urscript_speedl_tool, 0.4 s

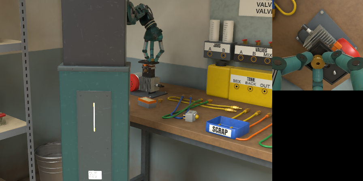R 86 316 1943, -1 100 0, -90 -1 44, 18, tips 0 -18 153, 15 9 152, -14 8 152. Base. Camera 505, 0 24 97, 100 -1 0

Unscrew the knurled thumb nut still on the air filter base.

speedl(in_tool([0.001, -0.001, 0.001, 0.00, 0.01, -2.08]), a=5)
rq_move(247)
set_thumb([0.000, 0.013, -0.007])
set_index([-0.005, -0.004, -0.003])
set_middle([0.014, -0.010, -0.010])
set_base([0.000, 0.000, -0.002])
